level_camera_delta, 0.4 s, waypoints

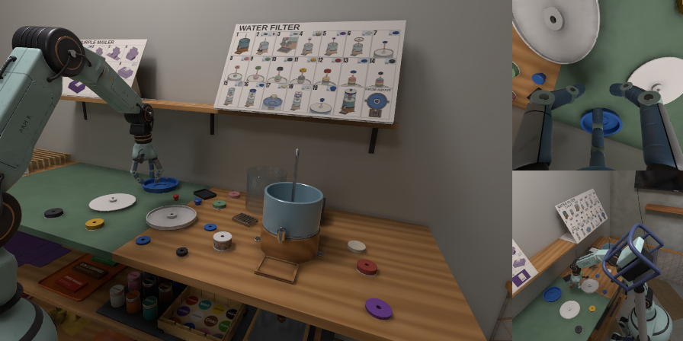R -391 356 996, 4 99 13, -93 -1 36, 42, tips 0 -30 147, 25 15 146, -25 15 146. Base. Camera 484, 2 29 96, 100 -5 0

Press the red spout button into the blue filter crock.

R560556583488502504502t500500500i501500501m499500501 B500500500
